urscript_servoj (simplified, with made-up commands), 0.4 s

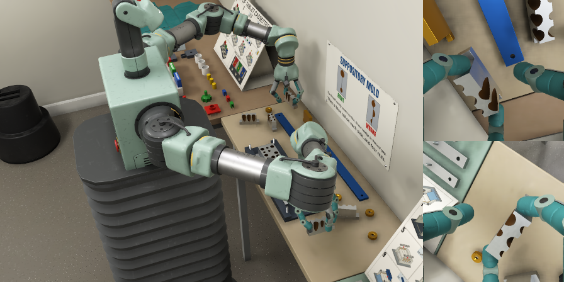R joints 91 51 -110 122 -148 120 122, 408 -338 124, 0 -42 -91, 0 91 -42, 53, tips 0 -30 144, 34 15 146, -34 15 146. L joints 89 41 -108 76 -111 85 -163, 578 314 93, 1 0 -100, -99 -13 -1, 54, tips 0 31 145, 34 -14 146, -33 -15 146. Torso joints 455. Base. Camera -49 -1193 1164, 16 78 -61, 96 -28 -10
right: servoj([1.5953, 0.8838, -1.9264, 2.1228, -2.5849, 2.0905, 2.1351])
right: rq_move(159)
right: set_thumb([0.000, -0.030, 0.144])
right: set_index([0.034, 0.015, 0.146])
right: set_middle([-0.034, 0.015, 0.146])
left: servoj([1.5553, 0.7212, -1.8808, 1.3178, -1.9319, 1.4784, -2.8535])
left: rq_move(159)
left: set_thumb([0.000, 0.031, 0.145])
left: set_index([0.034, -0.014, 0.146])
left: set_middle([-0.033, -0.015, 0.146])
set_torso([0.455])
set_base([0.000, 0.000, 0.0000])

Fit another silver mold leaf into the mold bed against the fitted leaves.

right: servoj([1.5973, 0.8842, -1.9256, 2.1225, -2.5831, 2.0914, 2.1331])
right: rq_move(186)
right: set_index([0.022, 0.012, 0.143])
right: set_middle([-0.022, 0.012, 0.143])
left: servoj([1.6150, 0.8359, -1.9264, 1.8469, -2.0661, 1.4757, -2.9378])
left: rq_move(185)
left: set_thumb([0.000, 0.031, 0.144])
left: set_index([0.022, -0.012, 0.143])
left: set_middle([-0.022, -0.013, 0.143])
set_base([0.000, 0.000, 0.0003])
